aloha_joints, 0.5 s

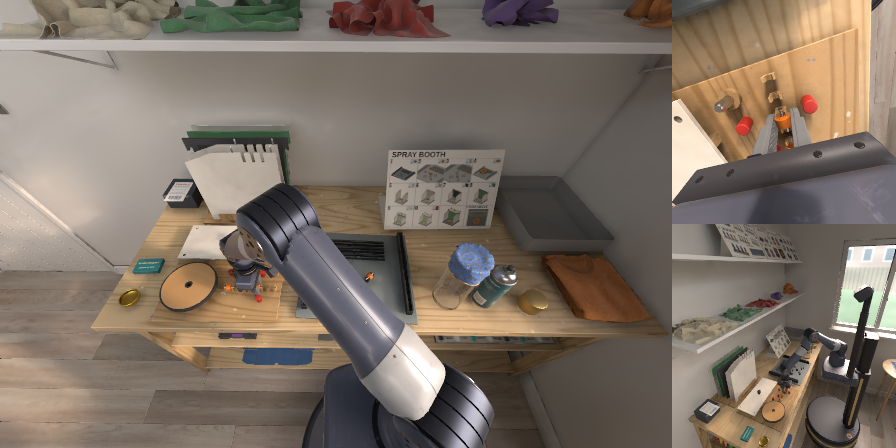R joints -49 64 69 1 47 -41, 415 409 26, -1 0 -100, -100 2 1, 21. Torso joints 583. Base. Head 0 49. Camera 19 155 785, 66 0 -75, 0 -100 0
[-0.852, 1.126, 1.196, 0.011, 0.825, -0.710, 0.19, 0.583, 0.000, 0.000, 0.000, 0.001, 0.849]

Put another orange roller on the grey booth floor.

[-0.839, 1.065, 1.227, 0.010, 0.854, -0.706, 0.09, 0.583, 0.000, 0.000, 0.000, 0.002, 0.850]
